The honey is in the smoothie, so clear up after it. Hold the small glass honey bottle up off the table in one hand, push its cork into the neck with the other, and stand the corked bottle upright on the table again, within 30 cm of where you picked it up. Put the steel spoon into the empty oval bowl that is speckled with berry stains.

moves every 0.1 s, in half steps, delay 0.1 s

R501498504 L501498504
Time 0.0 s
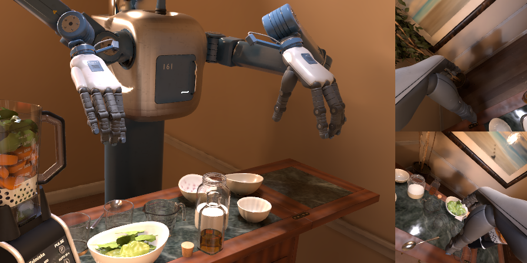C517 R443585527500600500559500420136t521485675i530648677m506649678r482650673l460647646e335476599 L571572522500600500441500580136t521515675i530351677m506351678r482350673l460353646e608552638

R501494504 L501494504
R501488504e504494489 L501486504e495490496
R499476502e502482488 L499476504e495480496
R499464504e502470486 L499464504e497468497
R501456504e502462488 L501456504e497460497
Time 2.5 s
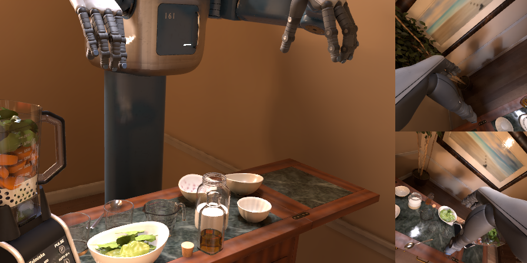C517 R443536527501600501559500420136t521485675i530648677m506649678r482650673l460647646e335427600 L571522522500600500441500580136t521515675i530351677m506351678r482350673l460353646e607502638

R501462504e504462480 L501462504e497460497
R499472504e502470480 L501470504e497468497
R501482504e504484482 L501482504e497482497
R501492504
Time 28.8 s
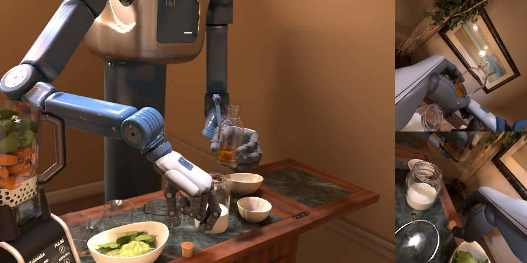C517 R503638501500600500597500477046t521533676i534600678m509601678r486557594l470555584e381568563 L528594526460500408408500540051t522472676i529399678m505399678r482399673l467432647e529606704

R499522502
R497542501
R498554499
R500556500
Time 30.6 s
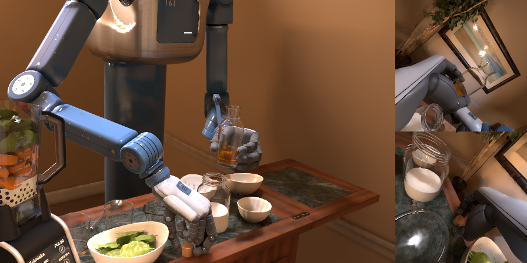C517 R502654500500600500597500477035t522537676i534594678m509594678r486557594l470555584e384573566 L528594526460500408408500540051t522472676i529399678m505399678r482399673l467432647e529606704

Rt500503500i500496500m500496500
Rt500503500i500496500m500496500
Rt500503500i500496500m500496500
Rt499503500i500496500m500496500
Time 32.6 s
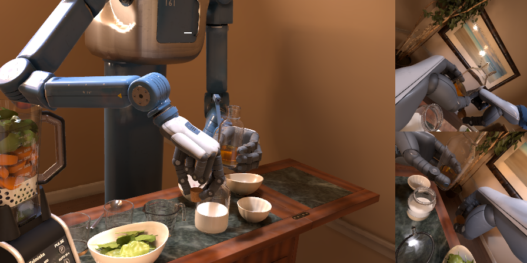C517 R507611505500600499597500475022t522544676i534586678m508587677r486560580l469559572e379562558 L528594526460500408408500540051t522472676i529399678m505399678r482399673l467432647e529606704

R517382520
R517382520502502501500
R516382522
R516384522502502501500
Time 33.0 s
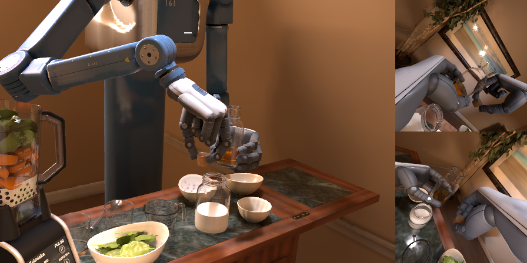C517 R510587508500600499596499473022t522544676i534586678m508587677r486561580l469559572e382556552 L528594526460500408408500540051t522472676i529399678m505399678r482399673l467432647e529606704

R517384520
R517384520502502501500
R518386523
R521390526499502502500
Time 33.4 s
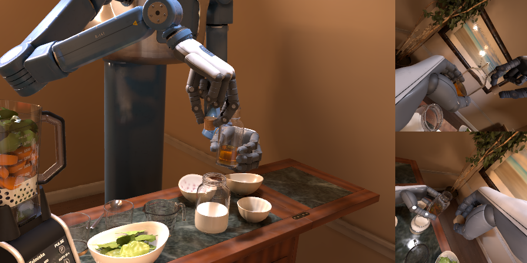C517 R513565512501600500596499472022t522544676i534586678m508587677r486561580l469559572e388549545 L528594526460500408408500540051t522472676i529399678m505399678r482399673l467432647e529606704

R532408538499504502500
R546434553502506501500
R555466562502508501500
R557490565500506500500
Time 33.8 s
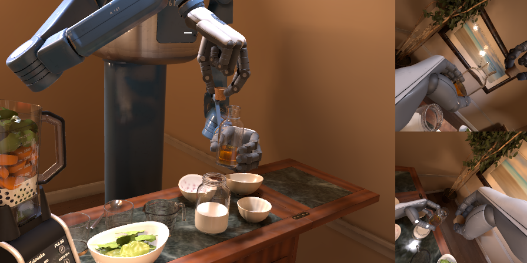C517 R521551521500600500595500468022t522544676i534586678m508587677r486561580l469559572e399546540 L528594526460500408408500540051t522472676i529399678m505399678r482399673l467432647e529606704

R546504553500506500500
R529510535
R511508516
hold
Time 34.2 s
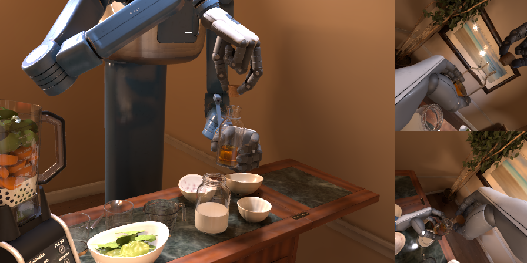C517 R528553528500600500594500465022t522544676i534586678m508587677r486561580l469559572e405548540 L528594526460500408408500540051t522472676i529399678m505399678r482399673l467432647e529606704

hold
hold
R503498505
hold
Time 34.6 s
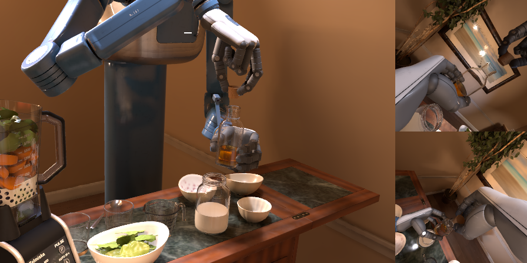C517 R528553528500600500594500466022t522544676i534586678m508587677r486561580l469559572e405549541 L528594526460500408408500540051t522472676i529399678m505399678r482399673l467432647e529606704

hold
hold
R501498504
hold
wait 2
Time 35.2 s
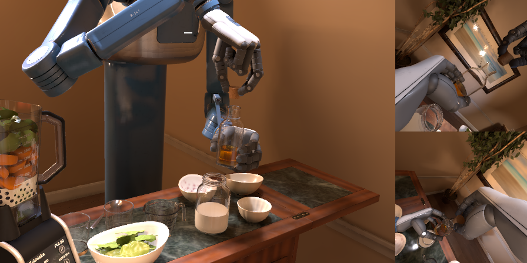C517 R528553528500600500594500466022t522544676i534586678m508587677r486561580l469559572e406549541 L528594526460500408408500540051t522472676i529399678m505399678r482399673l467432647e529606704

R501502504
R503508505
R503516505
R503520505
R501522504
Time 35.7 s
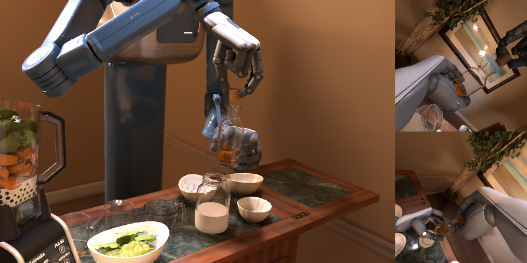C517 R529556528500600500594500466022t522544676i534586678m508587677r486561580l469559572e405550542 L528594526460500408408500540051t522472676i529399678m505399678r482399673l467432647e529606704

R501522504
R501516504
R501510504
hold
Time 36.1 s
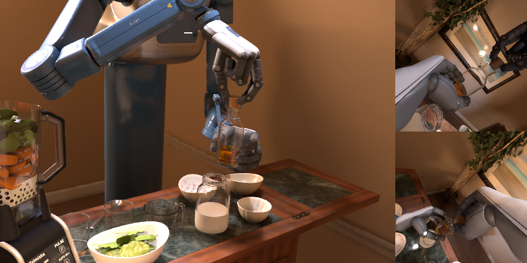C517 R529560528500600500594500466022t522544676i534586678m508587677r486561580l469559572e404552543 L528594526460500408408500540051t522472676i529399678m505399678r482399673l467432647e529606704

hold
Rt502533488m500484493
hold
hold
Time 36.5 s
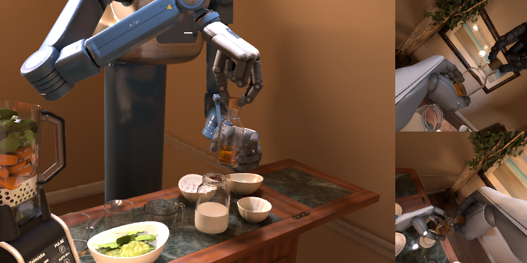C517 R529560528500600500594500466022t522544676i534586678m508588677r486561580l469559572e404552543 L528594526460500408408500540051t522472676i529399678m505399678r482399673l467432647e529606704

hold
hold
R499496504
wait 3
Rt501517495i498491497m500492497
Rt500499500i500499500m500499500
Ri500501500m500501500
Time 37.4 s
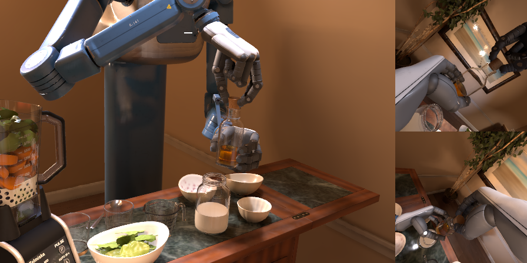C517 R529560528500600500594500466023t522543676i534587678m509588678r486561580l469559572e403552543 L528594526460500408408500540051t522472676i529399678m505399678r482399673l467432647e529606704

hold
Rt500501500i500501500m500501500
Rt500500499i500501500m500501500
Rt500499500i500502500m500502500
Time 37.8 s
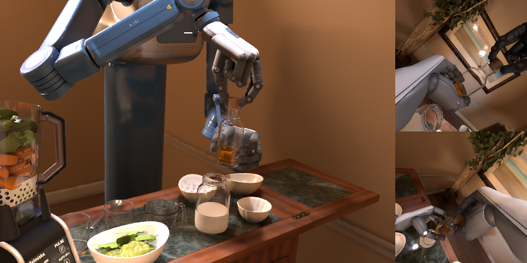C517 R529560528500600500594500466027t521541676i534588678m509590678r486561580l469559572e403552543 L528594526460500408408500540051t522472676i529399678m505399678r482399673l467432647e529606704

Rt500499500
R501496504
R501494504i500502500m500501500r500499502l500499502
R499486504r500497508l501497508
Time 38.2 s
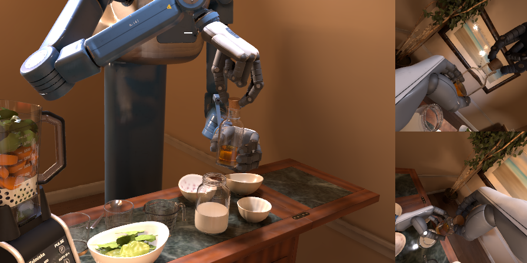C517 R529560528500600500594500466030t521540676i534590678m509592678r486561580l469559572e404552543 L528594526460500408408500540051t522472676i529399678m505399678r482399673l467432647e529606704

R499476504r500498506l500499506
R501470504i499501500r500496506l500499503
R501470504r500497505l500500502
R501478504l501500502
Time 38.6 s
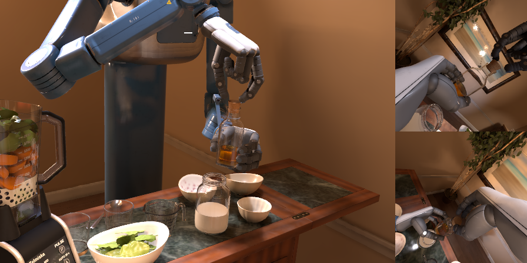C517 R529556528500600500594500466031t521540676i534592678m509592678r486557588l469557579e405550541 L528594526460500408408500540051t522472676i529399678m505399678r482399673l467432647e529606704

Rr500500503l501500502
Rr500501502l501500502
Rr500501502l500500502
Rr500501502l500500502
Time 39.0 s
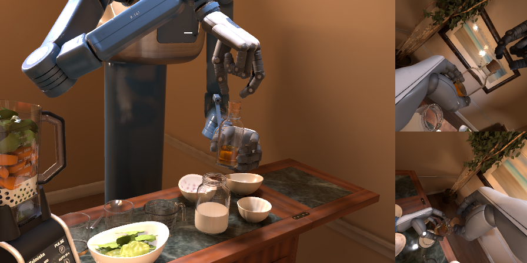C517 R529554528500600500594500466031t521540676i533592678m509592678r486557593l469557582e405549541 L528594526460500408408500540051t522472676i529399678m505399678r482399673l467432647e529606704

Ri500499500m500498500l501499503
Rt500504500i500496500m500495500
hold
Ri500496500m500495500
Rt500503500i500496500m500495500
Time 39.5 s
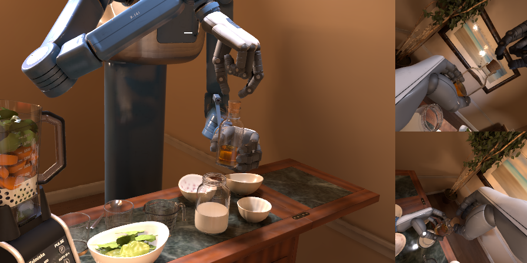C517 R529554528500600500594500466023t521543676i533589678m509587678r486557594l470556585e405549541 L528594526460500408408500540051t522472676i529399678m505399678r482399673l467432647e529606704

Ri500496500m500495500
Rt500503500i500495500m500495500
Rt500503500i500495500m500495500
Rt500503501i500495500m500495500
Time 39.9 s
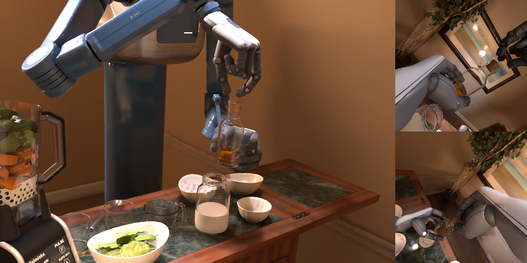C517 R529554528500600500594500466014t522546676i533583678m509581678r486557594l470556585e405549541 L528594526460500408408500540051t522472676i529399678m505399678r482399673l467432647e529606704

Rt500503501i500495500m500495500
Rt500504500i500495500m500495500
Rt500506500i500495500
Rt500506500i500495500
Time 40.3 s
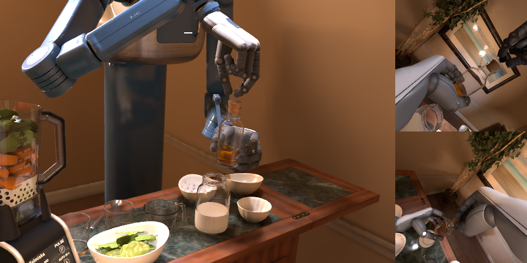C517 R529554528500600500594500466004t522551677i534577678m509574678r486557594l470556585e405549541 L528594526460500408408500540051t522472676i529399678m505399678r482399673l467432647e529606704

Rt500506500i500497500
R501498504t500506500
Rt500509497i499496498m500496498r500500499l500500499
Rt501518493i498491496m499491495r500500496l500500496
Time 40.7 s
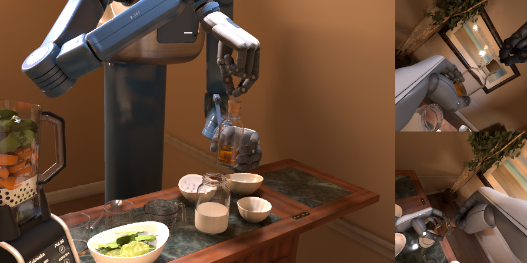C517 R529554528500600500594500466000t522558677i534573678m509573678r486557594l470556585e405549541 L528594526460500408408500540051t522472676i529399678m505399678r482399673l467432647e529606704

R501498504t502519492i498490496m499491495l501500496
R501500504t502515495i498493498m500493497r500500496l501501496
Rt501506498i499497499m500497499r500500496l501501496
R501500504t499500500i499500500m500501501r500500496
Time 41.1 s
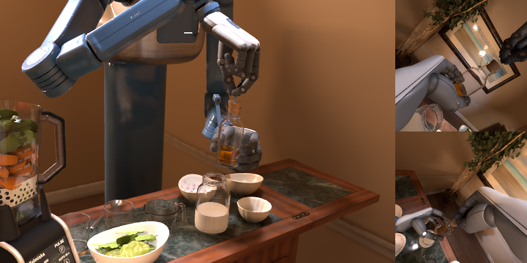C517 R529555528500600500594500466000t522560676i534572678m509571677r486557589l470557580e405550541 L528594526460500408408500540051t522472676i529399678m505399678r482399673l467432647e529606704

R501502504m500501500r499501496l500501497
R501508504t500501499l500501497
R501516504r499502498l500500499
R499524504m500499500r500502500l500500501
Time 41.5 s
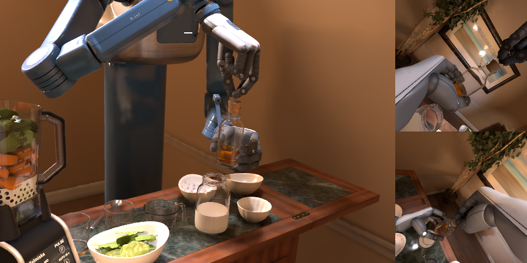C517 R529556528500600500594500466000t521559676i533573678m509573677r486558584l470558576e405550542 L528594526460500408408500540051t522472676i529399678m505399678r482399673l467432647e529606704

R499526504r500501501
R499528504t501508498i499496498m500496498r500500502l501499502 L499492502500500500500
R501526504t502522492i498490496m499491495r500500501l501499501 L499488502
R501526504t504534485i496484493m499485492r500501498l501500499
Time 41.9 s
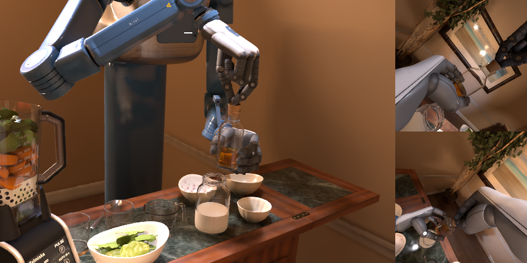C517 R529560528500600500594500466000t522559676i533572678m509571677r486558586l470557578e403552543 L528596526461501408408500539051t520472676i528399678m505399678r481398673l467432647e529606704

Rt504534485i496483493m499485492r500501496l500501497
hold
Rt502530486i495486493m496488493r500501497l500501497
Rt501523490i495490495m496491495
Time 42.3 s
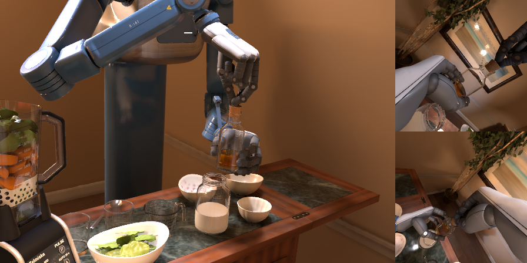C517 R529561528500600501594500466000t524561675i535571677m512570677r486559582l469558575e403552543 L528597526460501408408499540051t519471676i528399678m505399679r481398674l467432647e529606704

Rt501526489i495488495m496490494
R499518504t503532485i495484493m497486492r499501499
R499522504
R499528504r499501499l500501499
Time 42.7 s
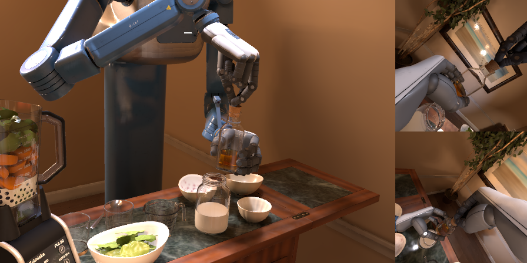C517 R529561528501600501594500466000t522562675i533572678m508569676r486560581l469559573e403552543 L528597526461501408408499539051t519471676i528399678m505399679r481398674l467432647e529606704

R499536504r500501499
R497544503 Ll501502498
R497548503 Ll503503497
R497552503r500500499 Ll504503496
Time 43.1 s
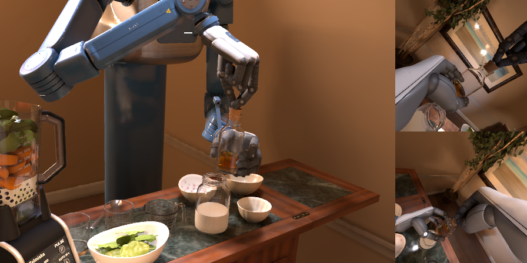C517 R529563528501600501594499466000t522562675i533572678m508569676r486561580l468560572e402554544 L528598526460501408408499539051t515471676i528398678m505399679r481398673l464433647e528606704

R497554503 Ll506505496
R496556505 Ll507506496
R494554504 Ll509506496
R494550504
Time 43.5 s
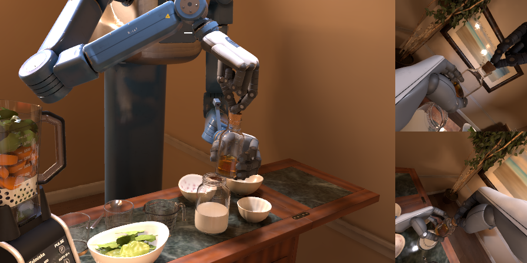C517 R529566528502600501594499466000t522563675i533573678m508569676r486561579l468560572e401555545 L528599526460501408408499540052t511471675i528398679m505399679r481399673l459435645e527606705

hold
hold
R496536505t503525488i497487494m500491494r500500501l501499501
R498528506t501502497i500505499m501509500r500497504l502497504
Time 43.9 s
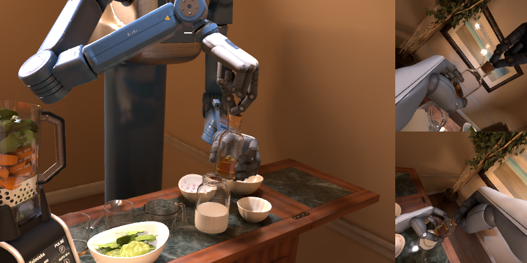C517 R529567528502600501594499466000t522563674i533573678m508569676r486561579l468560572e401555545 L527600526460501408408499540052t511472675i527398679m505399679r481399673l459436645e527606705

R498514506498500506500t499476502i501523501m501527503r500499507l501498506
R500502506499500508500t499466503i501525501m501531503r500498508l501498507
R502486507499500508500t500460505i501524502m500525502r500499505
R504478508499500508500t499458504i500522500m500516500r500500503
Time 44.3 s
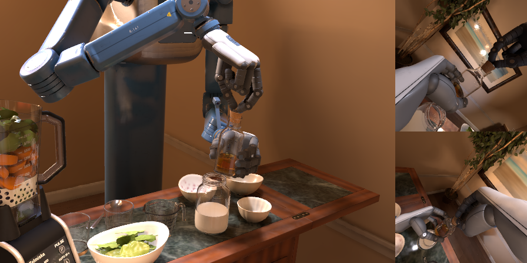C517 R530564528499600501594501465024t522550673i534594678m509598678r486558588l469556580e405553543 L527596526460500408408500540051t510473676i529401678m505401678r482400673l460436645e527606704

R504472508498500506500t499466502i499509500m500505500r500500503l500500502
R504464506499500504500t500489500i499503500m500501500l500500502 Ll504495503
R503468505t500508500r500500503l500500503 L500502506t505462490i499522494r500501500l500490506
R503478503t500513501m500499500r500499502 Lt504463490l499489506e513498494
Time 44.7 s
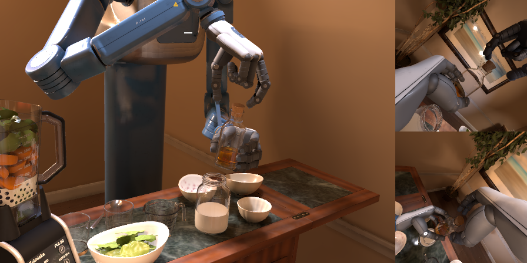C517 R530558528495600501594505465069t521516676i533606678m509606678r486558591l469556582e409549541 L528594526460500408408500540052t518472676i529398679m506400678r482402672l465438644e529606704

R501490504r500499502l501500502 Lt504463491l499489505
Lr500503499l501494502
Lt506464491l504500499
hold
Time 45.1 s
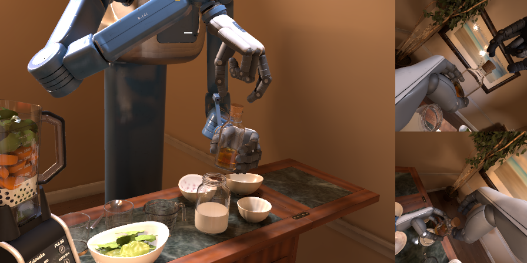C517 R530557528495600501594505465057t521527677i533606678m509605678r486557594l470556585e409549540 L527594526460500408408500540052t515472676i529398678m506400678r482401673l461427649e530606704

hold
R501516503501500503500t500503499i500498500m500497500
R503536503t500505499i500496500m500495500
R501560503503500503500t500504500
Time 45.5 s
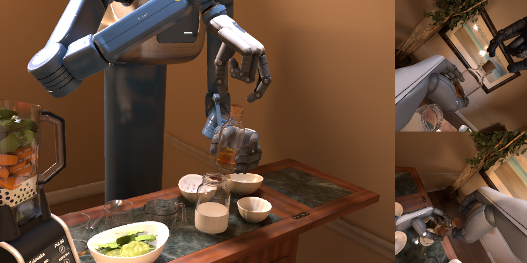C517 R530559528494600501594506466053t521529676i533604678m509603678r486557594l470556585e409550541 L528594526460500408408500540052t516472676i529398678m506400678r482401672l463429648e530606704

R501564503t500503500i500496500m500495500
R499548502t500503500i500496500m500495500
R499522504500500500500t500504500i500496500m500495500
R499504504i500496500m500495500
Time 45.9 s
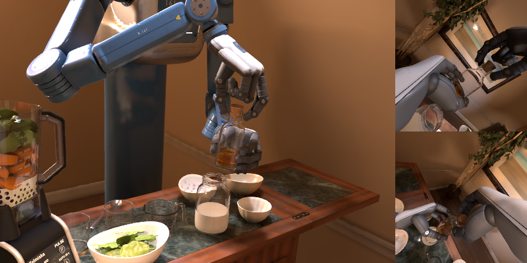C517 R531570528493600503594507466043t522533676i533599678m509597678r486557594l470556585e407554544 L528594526460500408408500540052t516472676i529398678m506400678r482401672l463429648e530606704

Rt500503500i500496500m500495500
Rt500504500i500496500m501500500
Ri500496500m500501500 L501496503
Rt499504500i500496500
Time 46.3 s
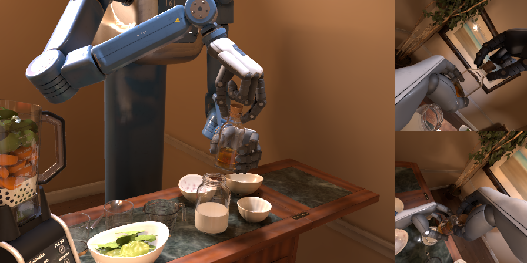C517 R530570528493600503594507466035t522538676i533594678m509594678r486557594l470556585e406554544 L528594526460500408408500540052t516472676i529398678m506400678r482401672l462429648e530606704

Rt499504500i500496500
Rt500499500i500496500
Ri500496500
Rt500507499i500498500m500497499
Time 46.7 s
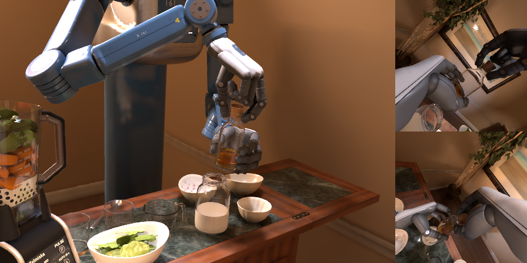C517 R530570528493600503594507466032t521539677i533589678m509595678r486557594l470556585e406554544 L528594526460500408408500540052t516472676i529398678m506400678r482401672l462429648e530606704

Rt502521495i499493498m500491497r500500496l500500497
Rt502523494i499491497m500490496l501500496
Rt502523493i498489496m499488495r500500496
Rt502524492i498489496m499487495r500500496l501501496
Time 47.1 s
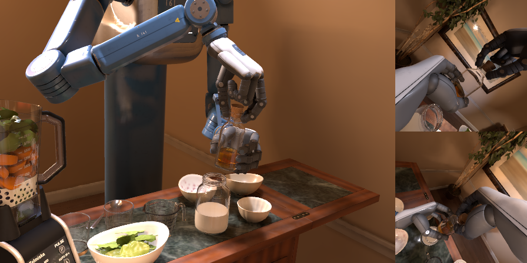C517 R530570528493600503594507466028t522542676i534588678m509594678r486557590l470556581e406554544 L528594526460500408408500540052t516472676i529398678m506400678r482402672l463429648e530606704

Rt502525492i498489496m499487495r500500496 Lt503481497i500511498m500505499r500501500l503503499
R501496504t503529491i498487496m500485495r500501496l501501497 L501498504t500501500i500501500m500501500r500501500l499500500
Rt503532489i498485495m500483494r500501496l500501497 Li500499500m500499500r500499500l500499500
Rt504534487i497484494m500482493r499501496l500501497 Ll500498500
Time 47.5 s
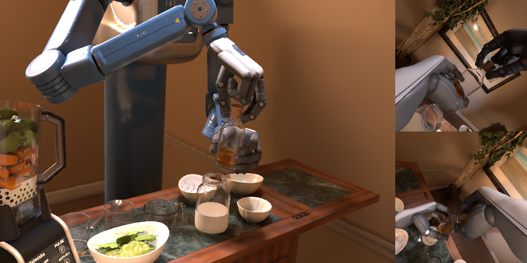C517 R530571528493600503594507466027t521543676i534588677m509594678r486558585l470557577e406554544 L528594526460500408408500540055t516474676i529397679m506400678r482401673l461430648e530606704

Rt503534488r499501496l500501497 Lt500499500i500499500m500499500r500498500l500498500
Rl500501497 Lt500501500m500499500l500498501
Rr500502498l500501498 Lt501504500i500496500m500495500r500495500l500494501
Lt503505500i500492499m500491499r500491500l500482504
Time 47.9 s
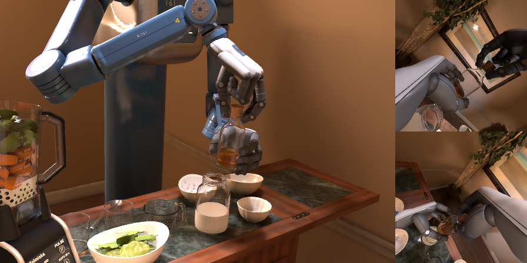C517 R530571528493600503594507466027t522543676i533587677m509594678r486558581l469559573e406554544 L528594526460500408408500540058t516475676i529395679m506397678r482399673l461427649e530606704

Rr500502499 Lt504506500i501490499m500490499r501489500l501470505
Lt504506501i501491500m500491500r501489500l504462503
Lt502508500i501492500m500491500r500489500l507461499
Lt501508500i500493500m500491500r500490500l502474499
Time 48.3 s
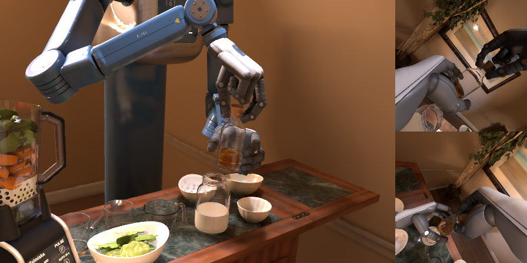C517 R530571528493600503594507466027t522543676i533587677m509594677r486560580l469559573e406554544 L528594526460500408408500540077t520483677i530383678m505385678r482385673l463387654e530606704

Lm500494500l498493501
Li500498500l498501501
Ll498504501
hold
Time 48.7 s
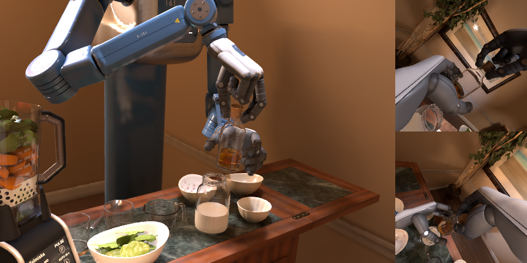C517 R530571528493600503594507466027t522543676i533587677m509594677r486560580l469559573e406554544 L528594526460500408408500540090t521490676i530378678m505378678r482377673l462373654e530606704

hold
hold
hold
hold
L503498511
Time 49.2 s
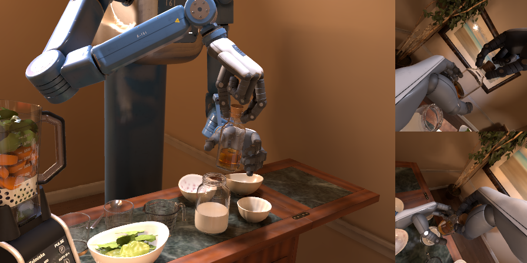C517 R530571528493600503594507466027t522543676i533587677m509594677r486560580l469559573e406554544 L528594526460500408408500540091t521490676i530378678m505378678r482377673l461374655e530606704

Ri498485495r499501499 L509498524
R501494504 L517498544e521502532
L527500564e531502552
L533492578503500499500e557496565
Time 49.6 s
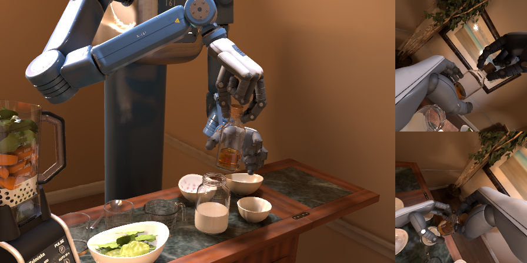C517 R530571528493600503594507466026t522543676i533587677m509594677r485561580l469559573e406554544 L530594531461500408408500539091t521490676i530378678m505378678r482377673l461374655e534606711

R501494504 L539478587508500496500e591486568
R496494494 L539456587515500494500e617476562
R485496480499500497500 L536440581522502490500e627466548
R472496463497500495500 L530426575525502487500e638454529
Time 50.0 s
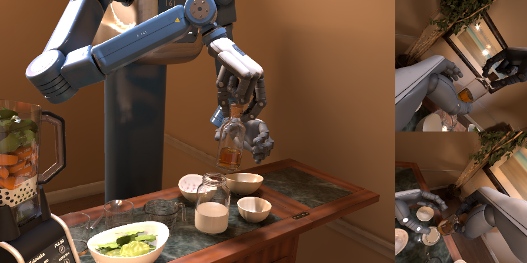C517 R530570527493600502594507466026t522543676i533587677m509594677r485561580l469559573e405554544 L538590548462509408408499538091t521490676i530378678m505378678r482377673l461374655e554602725

R457500444498500493500 L529420571528502486500
R452510434498500493500 L525426565528502486500
R457528439498500493500 L517442550523504489500
R469548460 L510464533515504492500
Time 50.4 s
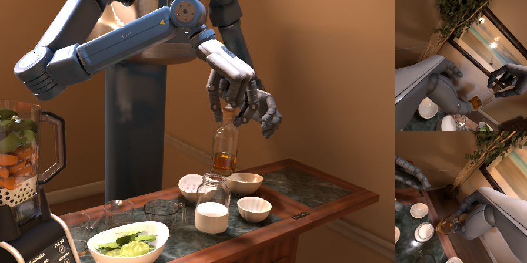C517 R522572515498600501594503466026t522543676i533587677m509594677r485561580l469559573e394553545 L544577562464530412408500538091t521490676i530378678m505378678r482377673l461374655e576593728

R485568482 L505482516
R496580494498502499500
R500588500
R500588500
